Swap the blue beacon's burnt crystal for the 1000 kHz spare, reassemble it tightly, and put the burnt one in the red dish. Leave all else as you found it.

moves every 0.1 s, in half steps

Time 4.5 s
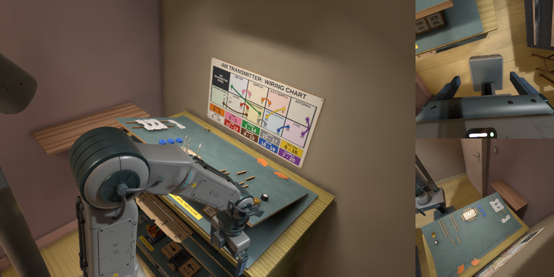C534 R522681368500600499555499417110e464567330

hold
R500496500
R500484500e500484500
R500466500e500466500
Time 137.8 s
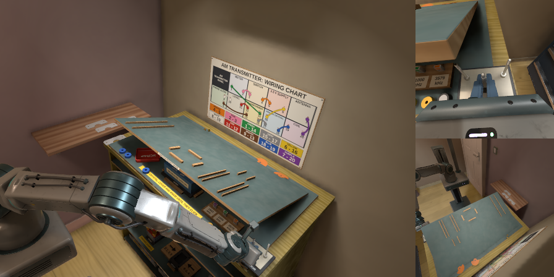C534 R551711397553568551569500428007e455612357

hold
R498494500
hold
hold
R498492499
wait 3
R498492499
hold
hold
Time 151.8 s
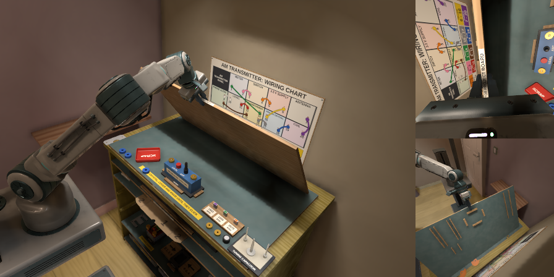C534 R504626503543581541442559444011e453572395

R469492472 B518500500
R469492472 B518500500
R466492471 B518500500
R466492471 B518500500
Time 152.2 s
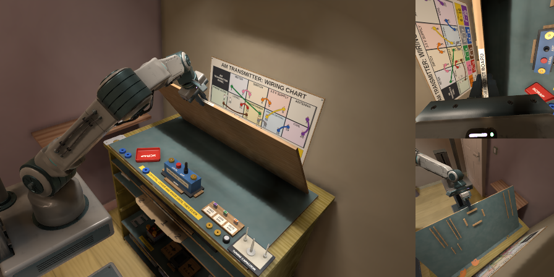C534 R503626503543580541442559444011e454569394

R467492473 B518500500
R469490472 B518500500
R469492472 B518500500
R468492470 B518500500
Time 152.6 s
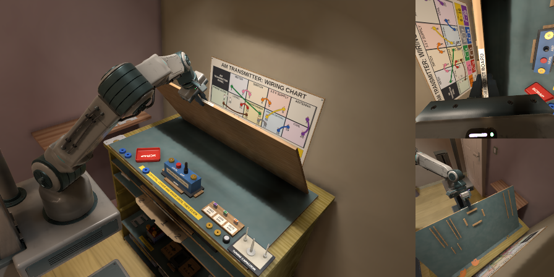C534 R503626502543580541442559444011e456566394

R469492472 B518500500
R469492472499500502500 B518500500
R469492472 B517500500
R469494474 B517500500
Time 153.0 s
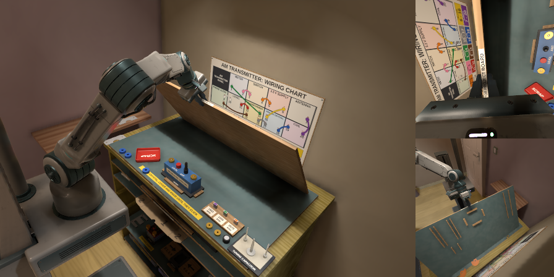C534 R503626502543580541442559444011e456563394

R471492474 B516500500
R472492476 B516500500
R474494477 B515500500
R474494477 B515500500
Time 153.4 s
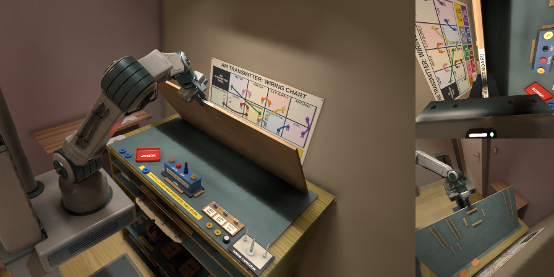C534 R503626502543580541442559444011e458562394

R474494477 B514500500
R477494479 B513500500
R477494481 B512500500
R479494482 B512500500
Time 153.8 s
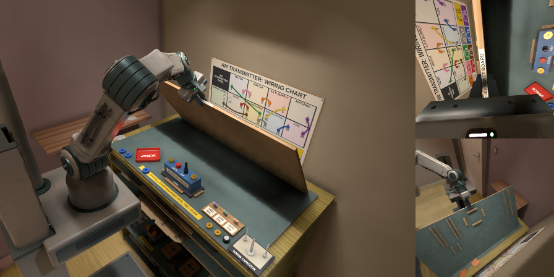C534 R502626502543580541442560444011e459561394

R481494482 B511500500
R482494484 B510500500
R482494486 B509500500
R485494487 B508500500
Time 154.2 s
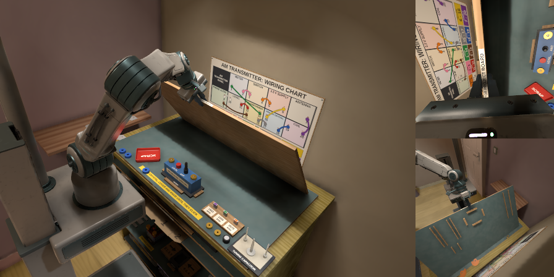C534 R503626502543580541442559444011e460561393

R487494489 B507500500
R487494489 B506500500
R489494490 B505500500
R490494492 B504500500
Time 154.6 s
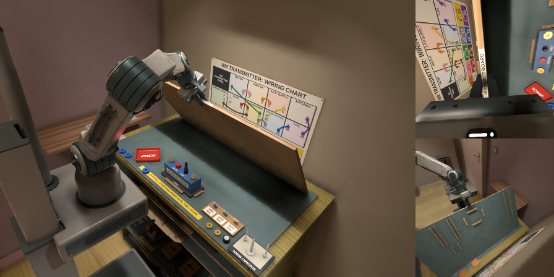C534 R502626502543580541442560444011e461562393

R492494494 B503500500
R495494495
B501500500
hold
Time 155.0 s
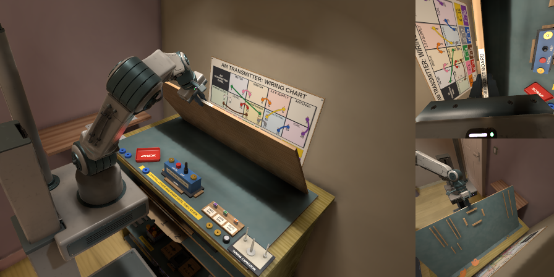C534 R502626502543580541442560444011e461562393

hold
hold
R501488504497500503500
R508480515495500505500
